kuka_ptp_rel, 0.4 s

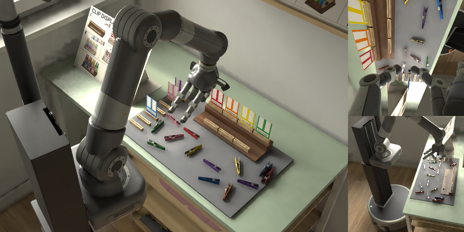R joints -15 20 1 109 -6 61 158, 528 171 215, -5 13 -99, -96 -26 1, 24, tips 0 -25 176, 30 125 157, 0 22 178, -30 125 157. Torso joints 731. Base. Camera -231 -852 1361, 38 61 -69, 84 -54 0

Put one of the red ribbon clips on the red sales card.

PTP_REL {A1 1.50, A2 5.58, A3 1.64, A4 2.22, A5 2.91, A6 -9.13, A7 1.34}
GRIP(23.9)
